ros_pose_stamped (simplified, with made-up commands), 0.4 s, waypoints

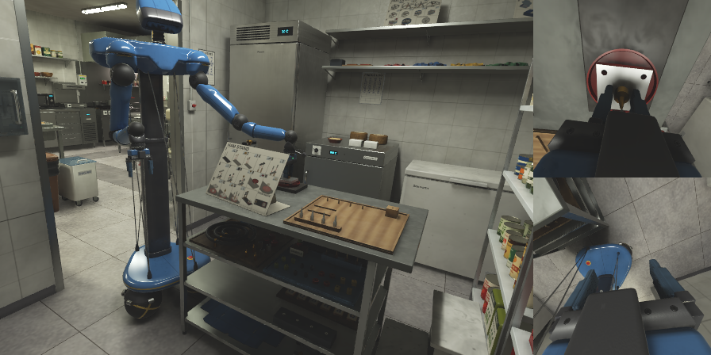R 269 -215 963, 15 0 -99, 8 -100 1, 94. L 609 502 938, 0 0 -100, -24 97 0, 34. Base. Camera 1810 -725 1383, -72 64 -26, 65 76 5
right_pose: {position: {x: 0.2687, y: -0.2154, z: 0.9634}, orientation: {x: 0.996, y: 0.038, z: 0.075, w: 0.002}}
right_gripper: {position: 0.0940}
left_pose: {position: {x: 0.6085, y: 0.5021, z: 0.9378}, orientation: {x: -0.121, y: 0.993, z: -0.001, w: 0.002}}
left_gripper: {position: 0.0339}
base: {forward: 0.0000, left: 0.0000, turn_left: 0.000}

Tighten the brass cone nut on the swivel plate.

right_pose: {position: {x: 0.2687, y: -0.2155, z: 0.9634}, orientation: {x: 0.996, y: 0.038, z: 0.075, w: 0.002}}
left_pose: {position: {x: 0.6085, y: 0.5017, z: 0.9367}, orientation: {x: -0.143, y: 0.990, z: -0.001, w: 0.002}}
left_gripper: {position: 0.0000}
base: {forward: -0.0001, left: 0.0002, turn_left: 0.000}
